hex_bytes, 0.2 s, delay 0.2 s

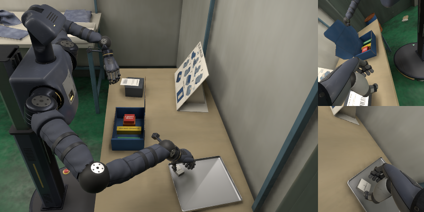R 139 951 745, 0 100 0, 82 0 57, 41, tips 15 19 124, 21 75 126, 4 75 125, -13 76 122, -27 77 109. L -254 864 1298, 0 100 0, -41 0 91, 34, tips 15 -23 124, 21 -72 125, 4 -71 125, -12 -72 122, -28 -74 109. Base. Camera 1780, 3 63 78, 100 -4 0

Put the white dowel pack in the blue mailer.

8037F78BD800800800B0480181F8008007D98008007E08008007D98008007E6800800800800800800800A51800800800800800800800800800800800800800800800800800800
